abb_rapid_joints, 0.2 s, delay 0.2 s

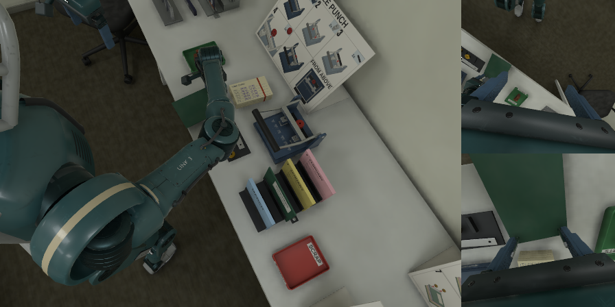R joints 69 4 -87 50 -111 75 69, 569 -39 849, 7 -2 -100, 36 93 0, 84. L joints 101 52 -80 120 106 -103 70, 368 196 1148, 0 0 -100, 0 100 0, 110. Torso joints 464. Base. Camera 113 -405 1745, 33 19 -93, 61 -79 5
T_ROB_R: MoveAbsJ [69.0,4.3,-87.5,49.6,-110.7,75.5,69.0], vmax, fine, tool0;
T_ROB_R: g_MoveTo 84.3;
T_ROB_L: MoveAbsJ [101.3,52.5,-79.6,119.9,106.0,-103.1,70.0], vmax, fine, tool0;
T_ROB_L: g_MoveTo 110.0;
Set_torso [464.0];
Set_base [0.0,0.0,0.0];

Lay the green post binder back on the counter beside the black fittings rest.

T_ROB_R: MoveAbsJ [66.7,1.8,-88.2,44.1,-111.5,72.3,67.4], vmax, fine, tool0;
T_ROB_R: g_MoveTo 98.3;
Set_base [0.1,0.0,0.0];
